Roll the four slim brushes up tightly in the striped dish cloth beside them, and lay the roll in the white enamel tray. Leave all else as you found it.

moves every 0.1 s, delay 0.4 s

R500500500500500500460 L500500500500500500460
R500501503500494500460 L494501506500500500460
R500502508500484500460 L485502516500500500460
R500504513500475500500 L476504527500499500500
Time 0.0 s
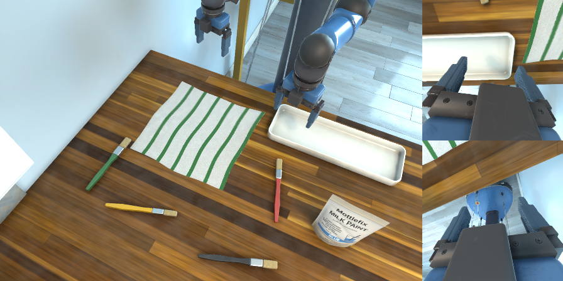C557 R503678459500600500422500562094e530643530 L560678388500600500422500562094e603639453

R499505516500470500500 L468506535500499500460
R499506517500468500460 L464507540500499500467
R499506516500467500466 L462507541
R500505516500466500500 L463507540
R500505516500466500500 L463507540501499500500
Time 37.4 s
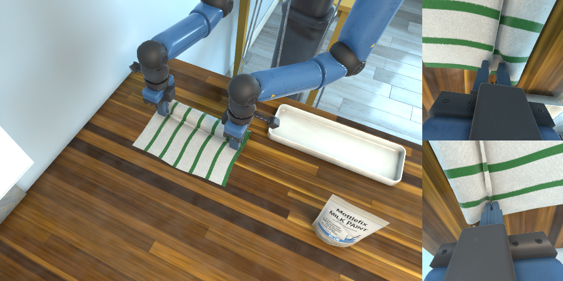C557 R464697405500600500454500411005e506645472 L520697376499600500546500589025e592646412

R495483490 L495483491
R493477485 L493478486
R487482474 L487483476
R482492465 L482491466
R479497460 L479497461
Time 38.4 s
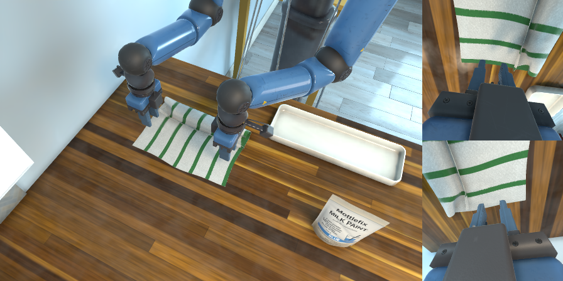C557 R456687388500600501454501411028e496642456 L512687360500600500546500589028e578643402

R500519500 L500518500
R500512501 L501511501
R500508500 L500508501
R501507500 L500507500
hold
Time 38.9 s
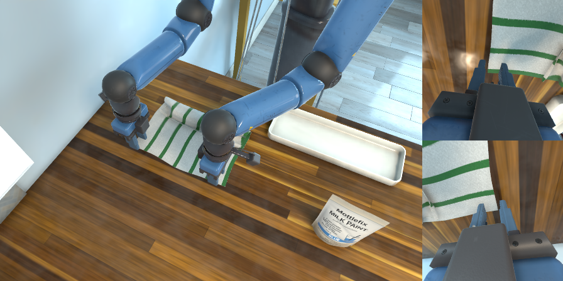C557 R449694375500600501454501411028e490636444 L505694347500600501546499589028e570640394

hold
hold
R500501500
hold
hold
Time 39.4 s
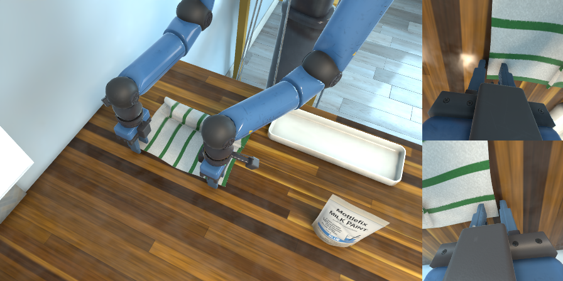C557 R449699375500600500454500411028e490636444 L505699348500600500546500589028e570640395

L500502500
hold
hold
hold
R500501500500500500472 L500502500500500500472
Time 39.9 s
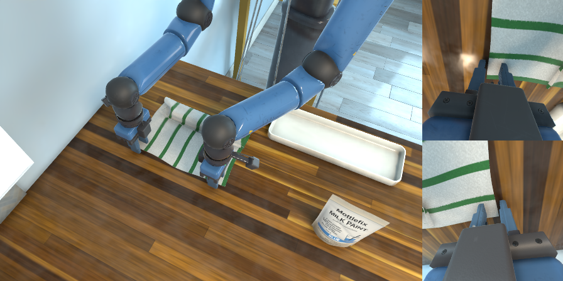C557 R449699375500600500454500411028e490636444 L505699348500600500546500589028e570640395

hold
hold
hold
hold
hold
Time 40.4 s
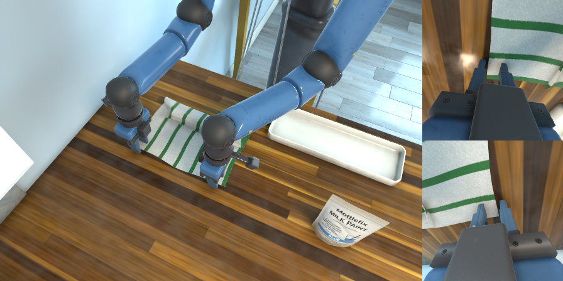C557 R449699375500600500454500411028e490636444 L505699348500600500546500589028e570640395

hold
hold
hold
hold
R503490506 L503491505
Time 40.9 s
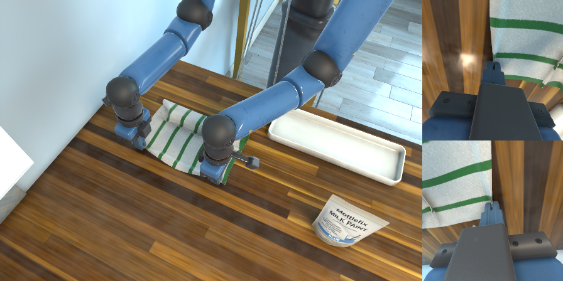C557 R449699375500600500454500411002e490636444 L505699348500600500546500589002e570640395

R506478512 L506479511
R509471518 L509471517
R511469522 L511469521
R515475528 L515475527
R517484533 L517484532
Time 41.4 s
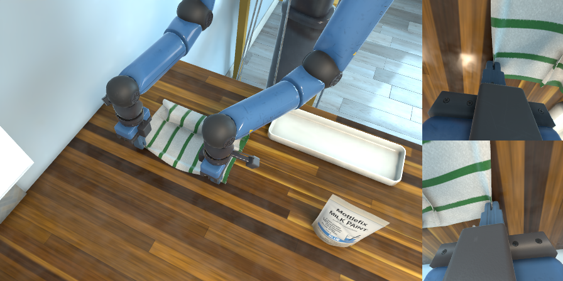C557 R450697376500600500454500411002e490637445 L506698349500600500546500589002e571640395

R518491536 L518491535
R518496537 L518496536
R519500537 L519499536
R519501536 L519501535
R517503534 L517504532
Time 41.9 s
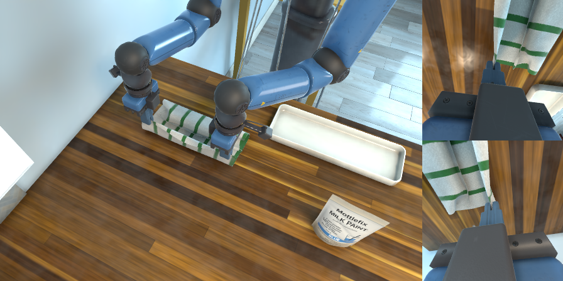C557 R457684390499600500454499411002e497642457 L513684361499600500546501589002e579643403

R515506530 L515506529
R514509528 L514508528
R514511527 L514510527
R514512526 L514512526
R513512525 L513512524
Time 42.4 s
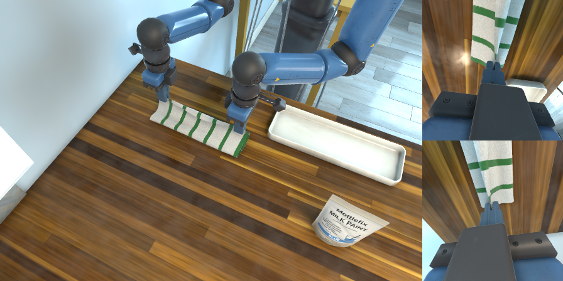C557 R467684409500600500454500411002e508646475 L523684381499600500546500589002e593646412

R509511519 L510511519
R506510513 L507510513
R505510509 L505511509
R504511508 L504512507
R503512507 L504511507
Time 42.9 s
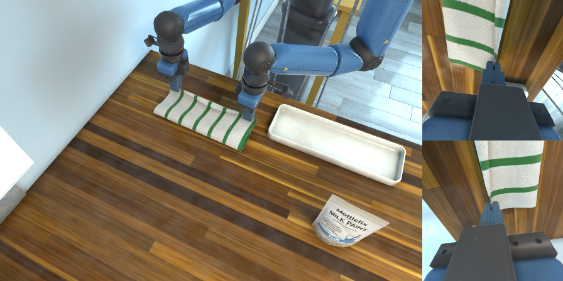C557 R475690424500600500454500411002e517645490 L530689395500600500546500589002e606645417

R503511507 L504510507
R503506505 L503506504
L501502501
hold
hold
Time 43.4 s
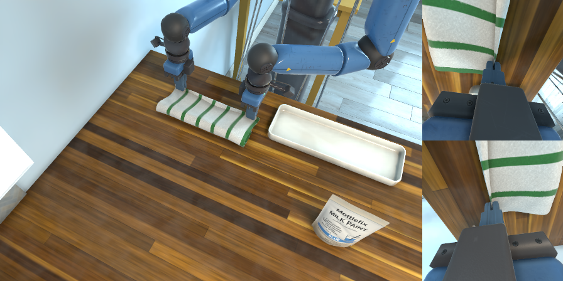C557 R477696430500600500454500411002e521643496 L533696401500600500546500589002e611644417

R499499499500500500534 L500499500500500500534
hold
R500499501
R500499501 L500498500
R500498500
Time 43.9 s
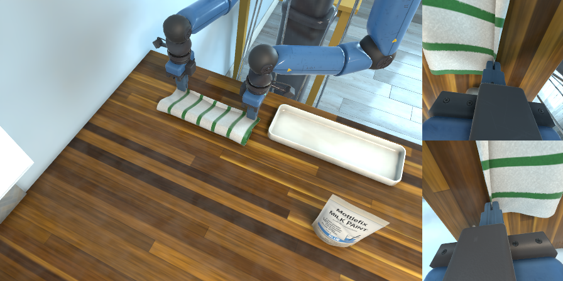C557 R478697431500600500454500411002e522643498 L534697402499600500546500589002e612644417

R500498500 L500498500
R501495502 L502495502
R501490504 L503490503
R499482502 L502483500
R496478496 L499477493
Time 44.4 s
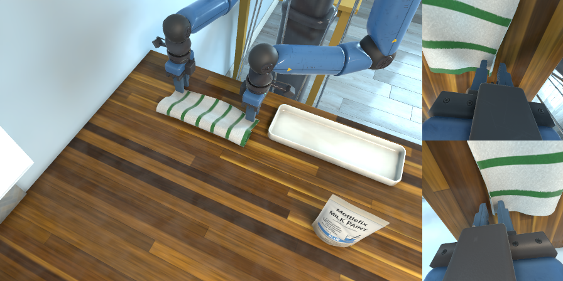C557 R478697431500600500454500411028e522643497 L534697402499600500546500589030e612644417

R489484482 L492483481
R483492470 L485493470500500499500
R482497468 L483498468
R486499473 L486499473
R493499485 L493499485
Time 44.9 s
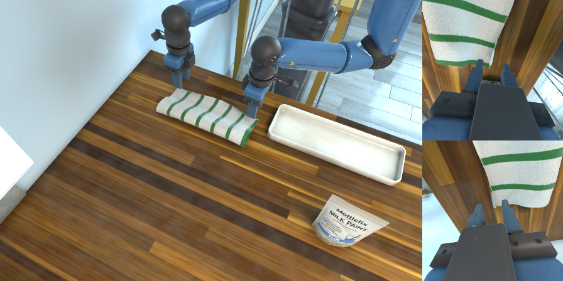C557 R477689431500600500454500411036e522643496 L534689401499600500546500589036e612644417

R499499497
hold
hold
hold
hold
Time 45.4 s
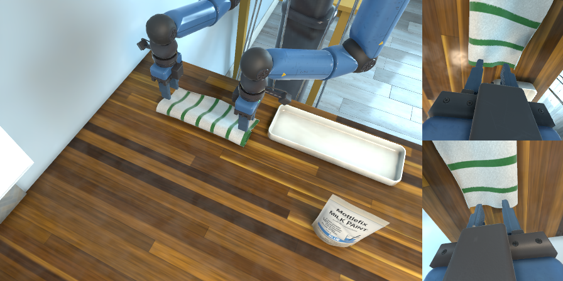C557 R470687417500600500454500411036e513646483 L527687387500600501546499589036e600646415

R498501499 L498501499
hold
R500500500
L500499500
hold
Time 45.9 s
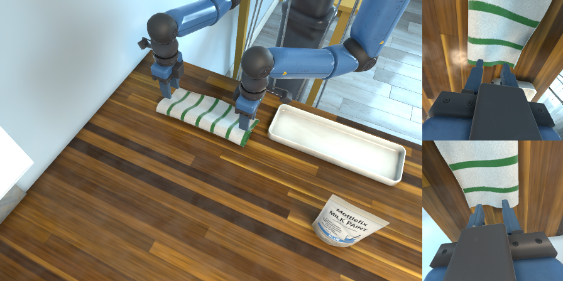C557 R470687418500600500454500411036e513646483 L528687388500600500546500589036e601646416

hold
R498508497 L499509497
R497517494 L498517495
R498520495 L498520496
R499518498 L499518498
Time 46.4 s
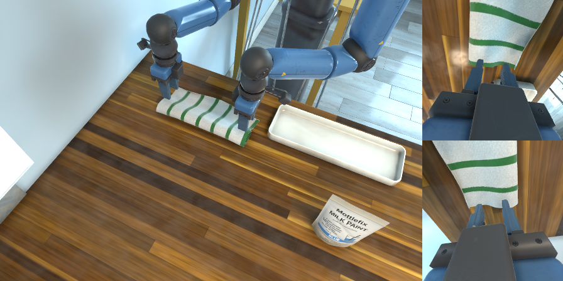C557 R470687418500600500454500411036e513646483 L527687388500600500546500589036e600646415

R500513500 L500513500
R500507501 L500508501
R500505501 L500505501
R500505500 L501504500
L500503500
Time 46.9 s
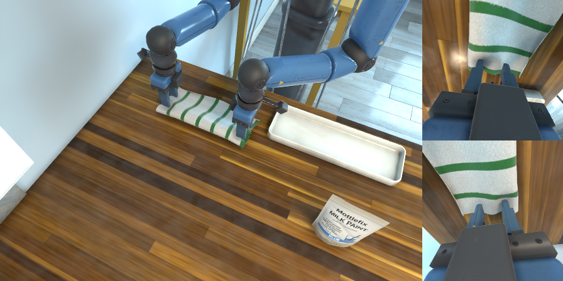C557 R469695416500600500454500411036e512646482 L527695386500600500546500589036e600646415

hold
hold
hold
hold
hold
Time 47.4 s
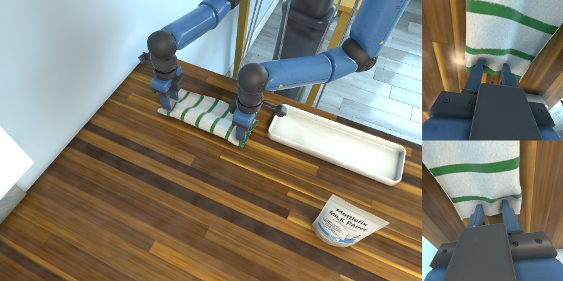C557 R469699416500600500454500411036e512646483 L527698386500600500546500589036e600646416

R501500501
hold
hold
hold
R499500500500500500490 L501501499500500500490
R499500500500500500490 L501500499500500500490
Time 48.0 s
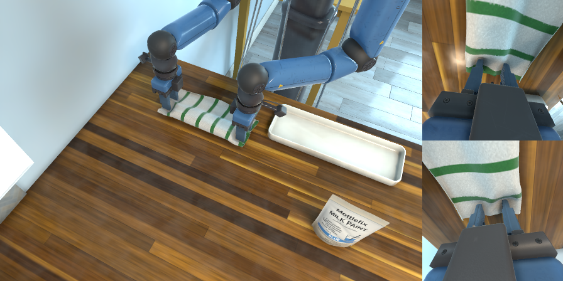C557 R469698416500600500454500411036e513646483 L526698386500600500546500589036e600646416

R499500501500500500490 L501500500500500500490
R499500501 L501501500
R499500500500500500490 L501501499500500500490
R500500500500500500490 L501500499500500500490
R500500500500500500490 L500500500500500500492
R500500500500500500492 L500501500500500500492
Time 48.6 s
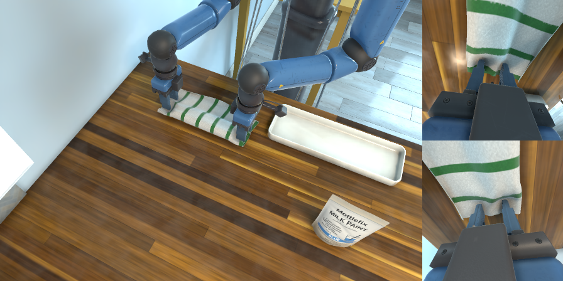C557 R469698416500600500454500411032e513646483 L527698386500600500546500589026e601646416

R500500500500500500492 L500501500500500500495
R500501500501500500495
hold
hold
R499501500
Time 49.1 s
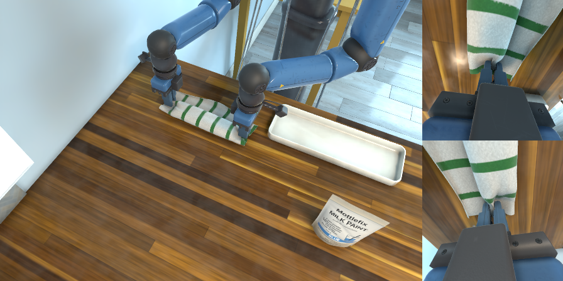C557 R469698416500600500454499411008e513646483 L527698386499600500546500589009e601646416

R499500500 L500500499500500499490
R498493498 L500492497
R497484495 L498484495
R497478494 L497479494
R497476493 L497476494
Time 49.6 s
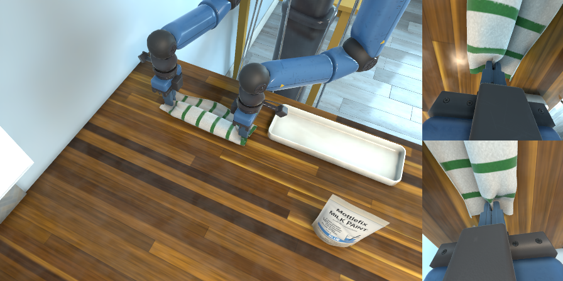C557 R469698416500600500454500411005e513646483 L527698386499600500546500589004e601646416

R498473493500501500500 L497473493
R500471492498501500500 L499471491499500500500
R511472490495502502500 L508472486495502502500
R523474489493503504500 L519474481492503504500
R533479487492504505500 L528480478491504505500
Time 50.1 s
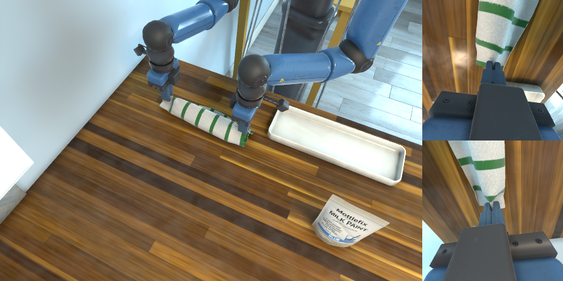C557 R468688414500600500454500411005e511646480 L526688383500600500546500589003e598646415

R539485485492506505500 L532486475492506505500
R541492484494506503500 L533491473494506503500
R541496482497506501500 L533496471497506501500
R540499481499506499500 L532499469499506500500
R539501480500506499500 L531500468499506499500
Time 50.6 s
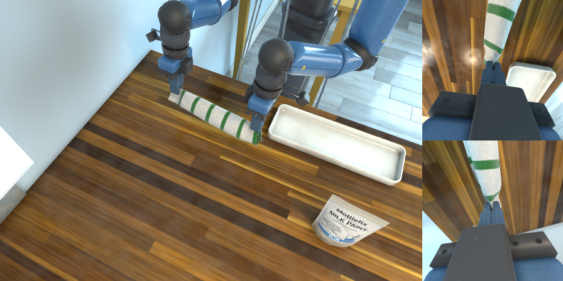C557 R476675408494599491450489414005e511646481 L532675375494599491550511586003e601646417

R540501480500506499500 L532501469499506499500
R541500481500506499500 L532501471499506500500
R538500483500506500500 L529500474499505500500
R532500486500505500500 L524499478499504499500
R518500492 L514499487500503499500
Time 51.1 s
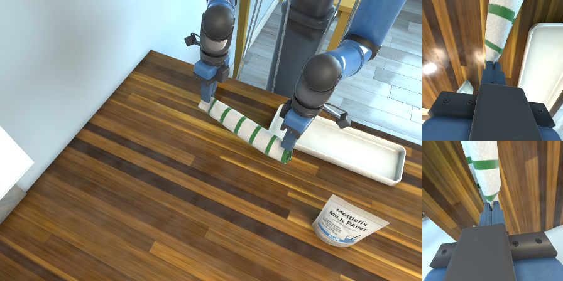C557 R499673398489598486441483421005e510646480 L551673359489599487559517579003e604645424

L504500496
hold
hold
hold
hold
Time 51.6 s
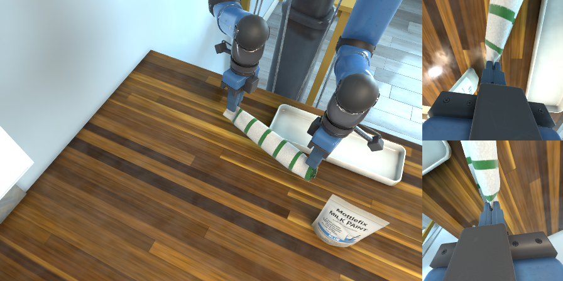C557 R516673390488598488434482427005e511645470 L565673346488598488566517573003e599645422

L501499500
L501499500
hold
hold
R500500500499501500500
